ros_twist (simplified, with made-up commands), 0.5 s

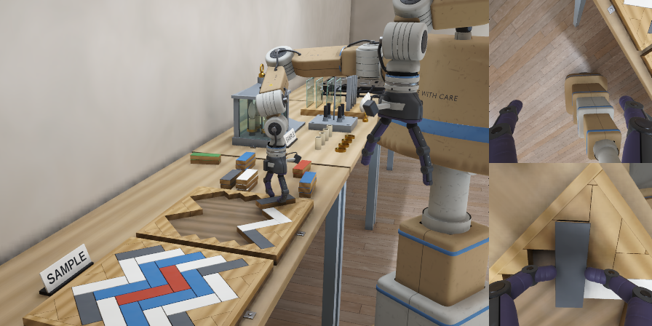R 275 -416 42, 0 0 -100, 17 99 0, 32, tips 0 -25 130, 0 24 131. L 442 167 330, 0 0 -100, 0 -100 0, 126, tips 0 75 146, 0 -74 147. Base. Camera 1218 794 638, -54 -79 -30, -82 57 -1

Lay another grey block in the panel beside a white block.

right_twist: {linear: {x: -0.003, y: 0.003, z: -0.024}, angular: {x: 0.00, y: 0.00, z: 0.00}}
right_gripper: {position: 0.018}
right_thumb: {thumb_x: 0.000, thumb_y: 0.000, thumb_z: 0.000}
right_index: {index_x: 0.000, index_y: 0.000, index_z: 0.000}
left_twist: {linear: {x: 0.000, y: 0.000, z: 0.000}, angular: {x: 0.00, y: 0.00, z: 0.00}}
left_gripper: {position: 0.126}
left_thumb: {thumb_x: 0.000, thumb_y: 0.000, thumb_z: 0.000}
left_index: {index_x: 0.000, index_y: 0.000, index_z: 0.000}
cmd_vel: {linear: {x: 0.000, y: 0.000}, angular: {z: 0.000}}
